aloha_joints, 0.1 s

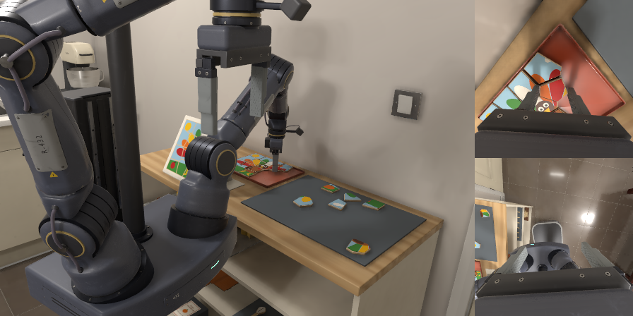R joints -24 11 16 67 -20 115 34, 354 -129 454, 0 0 -100, 0 -100 0, 110. L joints 78 34 -32 77 26 56 -88, -3 709 27, 0 0 -100, 43 -90 0, 57. Torso joints 535. Base. Camera 644 -570 587, -51 79 -35, 84 55 2
[1.362, 0.589, -0.553, 1.336, 0.454, 0.972, -1.536, 0.52, -0.423, 0.192, 0.287, 1.167, -0.349, 2.002, 0.599, 1.00, 0.535, 0.000, 0.000, 0.000]

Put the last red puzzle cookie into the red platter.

[1.361, 0.591, -0.553, 1.336, 0.454, 0.971, -1.534, 0.65, -0.423, 0.192, 0.287, 1.167, -0.349, 2.002, 0.598, 1.00, 0.535, 0.000, 0.000, 0.000]
